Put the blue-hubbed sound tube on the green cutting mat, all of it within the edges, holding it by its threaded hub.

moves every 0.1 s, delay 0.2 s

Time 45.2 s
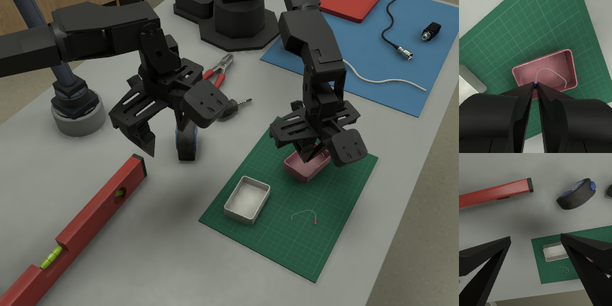C550 R477632363499600499560501580066 L537658379498600500592502539004

hold
L498485488497500499500
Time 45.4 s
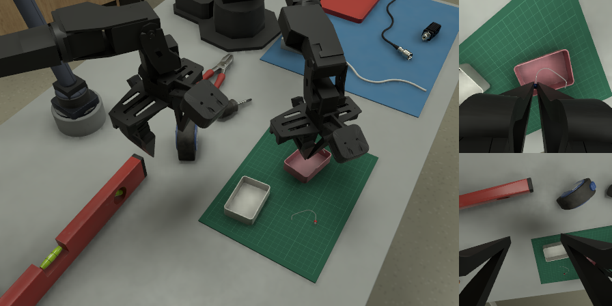C550 R477632363499600499560501580066 L537657379498600500592502539004

L494490482498500500500
L488493474
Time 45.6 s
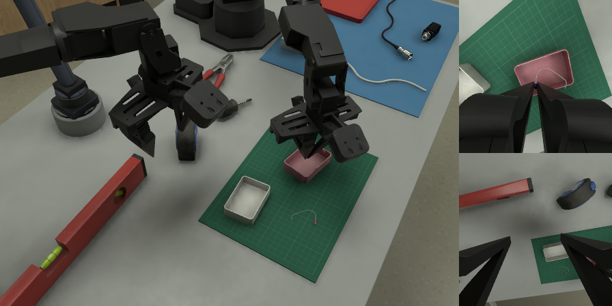C550 R477632363499600499560501580066 L537657379498600501592502539004

L484498469
L480496462
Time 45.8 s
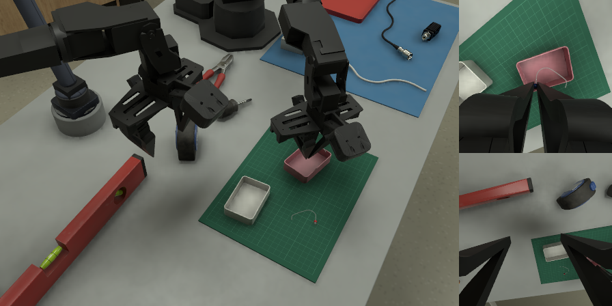C550 R477632363499600499560501580066 L537655377498600499592502540004

L479497458
L481503463
